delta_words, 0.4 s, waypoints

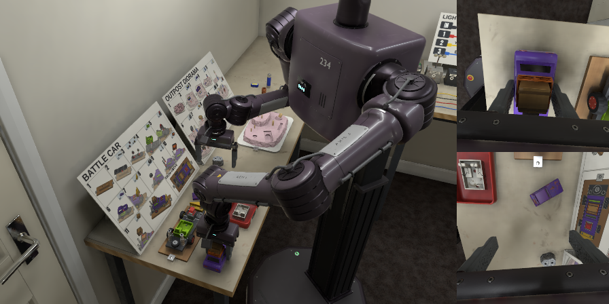R -42 824 988, 0 100 0, -97 0 26, 110. L -31 926 692, 1 100 0, -93 1 36, 53. Base. Camera 946, 0 62 78, 100 0 0

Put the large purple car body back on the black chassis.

R right 0 open 1 L left 7 up 56 away 1 tipaway 0 close 10 B500500500
